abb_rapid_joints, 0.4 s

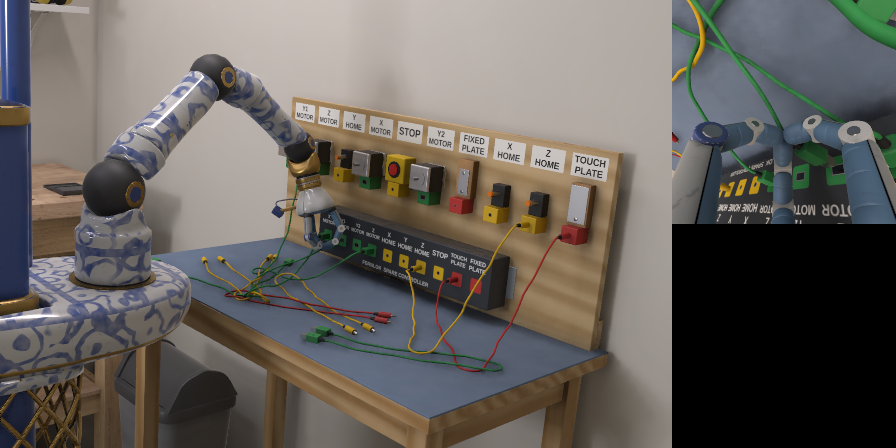R joints -18 47 -9 79 -18 52 8, 631 39 63, 12 -33 -94, 96 26 3, 1, tips 0 -9 132, 9 3 133, -6 2 133. Torso joints 577. Base. Camera -687 -1415 582, 66 72 -23, 74 -66 7
MoveAbsJ [-18.2,47.3,-8.8,79.1,-17.8,52.2,8.2], vmax, fine, tool0;
g_MoveTo 0.9;
Set_thumb [0.0,-9.4,132.0];
Set_index [9.3,3.3,132.7];
Set_middle [-5.7,2.1,132.7];
Set_torso [577.0];
Set_base [0.0,0.0,0.0];

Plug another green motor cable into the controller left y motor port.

MoveAbsJ [-18.2,47.3,-8.8,79.2,-17.8,52.3,8.3], vmax, fine, tool0;
g_MoveTo 0.0;
Set_thumb [0.0,-7.4,131.0];
Set_index [3.3,2.3,129.8];
Set_middle [0.3,0.1,129.7];
Set_base [0.1,0.0,0.0];
